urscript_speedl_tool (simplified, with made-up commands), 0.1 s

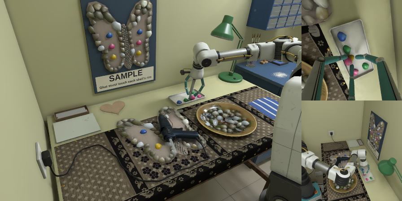R 241 616 1075, -5 98 20, 36 -17 92, 30, tips 0 -22 199, 17 10 199, -19 11 200. Base. Camera 645, 0 52 85, 100 0 0

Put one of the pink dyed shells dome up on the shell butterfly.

speedl(in_tool([0.008, 0.009, -0.052, 0.00, 0.00, 0.00]), a=5)
rq_move(217)
set_thumb([0.000, 0.000, 0.000])
set_index([0.000, 0.000, 0.000])
set_middle([0.000, 0.000, 0.000])
set_base([0.000, 0.000, 0.00])
